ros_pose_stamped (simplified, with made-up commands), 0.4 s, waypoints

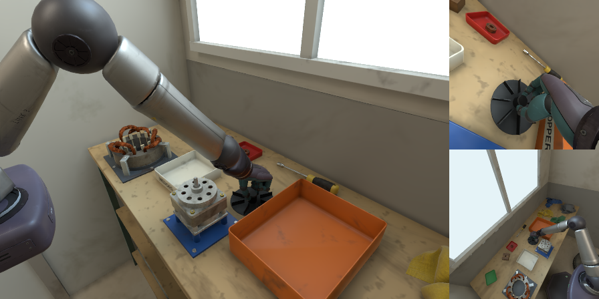R 622 -172 849, 0 0 -100, 100 6 0, 9, tips 15 31 124, 15 66 125, 6 44 67, -10 40 59, -21 40 54. Base. Camera 214 -590 1360, 52 69 -51, 78 -62 -5
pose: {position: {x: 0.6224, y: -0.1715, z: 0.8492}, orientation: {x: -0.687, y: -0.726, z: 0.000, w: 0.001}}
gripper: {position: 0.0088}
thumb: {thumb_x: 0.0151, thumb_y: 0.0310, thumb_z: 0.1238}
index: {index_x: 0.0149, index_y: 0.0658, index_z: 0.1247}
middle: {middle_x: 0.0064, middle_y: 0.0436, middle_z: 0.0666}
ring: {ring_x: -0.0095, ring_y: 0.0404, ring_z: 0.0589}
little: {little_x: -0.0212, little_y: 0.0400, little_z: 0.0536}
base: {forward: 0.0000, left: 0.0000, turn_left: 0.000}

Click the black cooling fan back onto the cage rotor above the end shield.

pose: {position: {x: 0.6224, y: -0.1718, z: 0.8890}, orientation: {x: -0.687, y: -0.726, z: 0.000, w: 0.001}}
gripper: {position: 0.0000}
thumb: {thumb_x: 0.0171, thumb_y: 0.0517, thumb_z: 0.1169}
index: {index_x: 0.0181, index_y: 0.0450, index_z: 0.1178}
middle: {middle_x: 0.0064, middle_y: 0.0436, middle_z: 0.0636}
ring: {ring_x: -0.0096, ring_y: 0.0412, ring_z: 0.0575}
little: {little_x: -0.0212, little_y: 0.0410, little_z: 0.0516}
base: {forward: 0.0001, left: 0.0000, turn_left: 0.000}
